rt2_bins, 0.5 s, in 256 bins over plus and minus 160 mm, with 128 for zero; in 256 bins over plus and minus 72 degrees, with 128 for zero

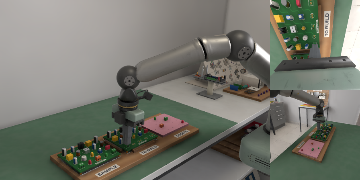R 351 580 909, 0 0 -100, -100 0 0, 0. Camera -306 1200 1397, 67 -67 -32, -70 -72 3

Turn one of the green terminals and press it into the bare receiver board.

0 128 128 145 128 128 128 255
